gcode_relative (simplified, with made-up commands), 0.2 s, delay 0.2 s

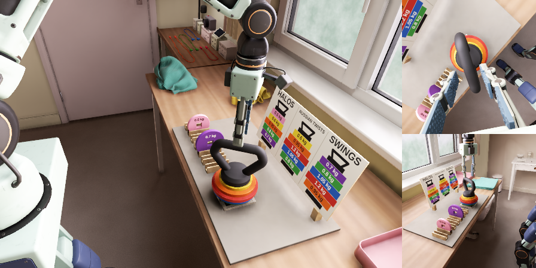R 518 155 998, 0 0 -100, -58 -81 0, 46. Base. Camera 251 -375 1421, 23 77 -59, 96 -28 2

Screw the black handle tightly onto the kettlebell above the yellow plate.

G91 G1 X-0.4 Y0.6 Z-15.7 A0.1 B0.1 C1.3 S35.7
